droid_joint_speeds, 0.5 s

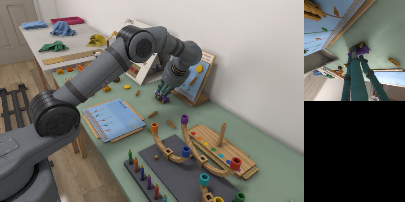R joints -16 14 54 63 13 79 -37, 688 215 768, 0 54 -84, 0 -84 -54, 29. Torso joints 573. Base. Camera 179 -456 1276, 47 69 -55, 83 -56 1

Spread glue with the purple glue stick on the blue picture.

[0.01, -0.02, -0.13, 0.01, -0.10, 0.10, 0.04, 0.83, 0.000, 0.000, 0.000, 0.000]
